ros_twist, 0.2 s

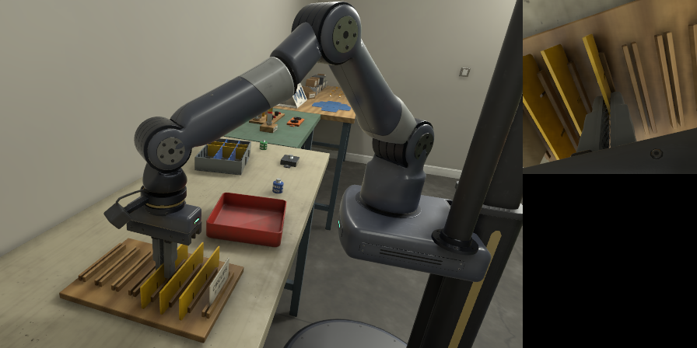R 473 418 44, 1 1 -100, 100 -6 1, 5. Base. Camera 231 855 421, 18 -91 -37, -97 -23 8

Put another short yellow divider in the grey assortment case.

twist: {linear: {x: 0.000, y: 0.000, z: 0.000}, angular: {x: 0.00, y: 0.00, z: 0.00}}
gripper: {position: 0.000}
cmd_vel: {linear: {x: 0.000, y: 0.000}, angular: {z: 0.00}}
